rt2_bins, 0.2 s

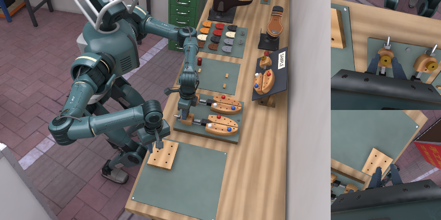R 393 -396 131, 0 0 -100, -67 -74 0, 26. L 440 -130 59, 0 0 -100, 1 100 0, 35. Base. Camera 651 -991 1058, -23 63 -74, 94 33 -1

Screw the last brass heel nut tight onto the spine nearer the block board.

0 128 128 128 128 128 128 196 128 128 128 128 128 217 174 128 128 128
